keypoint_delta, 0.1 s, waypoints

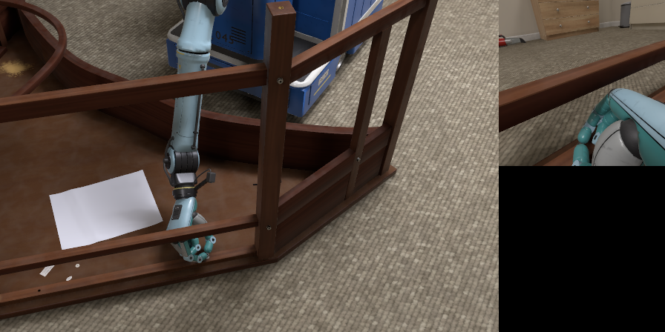R -84 1239 856, 54 77 -34, -53 0 -84, 0, tips 20 43 128, 22 65 131, 8 51 88, -12 48 79, -25 46 71. Camera 1287, 2 72 69, 100 -2 0

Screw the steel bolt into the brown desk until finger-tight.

R508500511488500476482500481t502515493i503487491m500500497r500500496l501501496
